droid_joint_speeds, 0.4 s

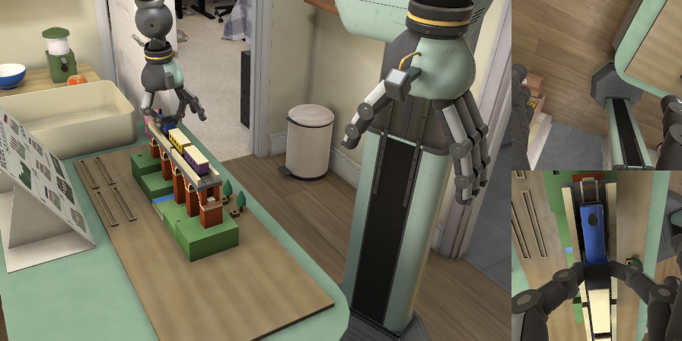R joints 104 74 -122 120 -74 -3 -27, 381 -392 213, -6 1 -100, -94 34 6, 16, tips 0 -17 144, 23 77 145, 0 16 146, -23 78 145. L joints 133 32 -132 95 -72 34 -126, 562 253 444, 0 0 -100, 0 -100 0, 126, tips 0 76 145, 23 -74 147, 0 -74 147, -23 -74 147. Torso joints 887. Base. Camera 1055 432 729, -66 -54 -53, -65 76 2

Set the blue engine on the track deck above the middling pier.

[-0.02, 0.00, 0.00, 0.00, 0.03, -0.03, 0.00, 0.99, 0.000, 0.000, 0.000, 0.000, 0.000, 0.000, 0.000, 0.000, 0.000, 0.000, 0.000, 0.000, 0.00, 0.00, 0.00, 0.00, 0.00, 0.00, 0.00, 0.00, 0.000, 0.000, 0.000, 0.000, 0.000, 0.000, 0.000, 0.000, 0.000, 0.000, 0.000, 0.000, 0.000, 0.000, 0.000, 0.000]
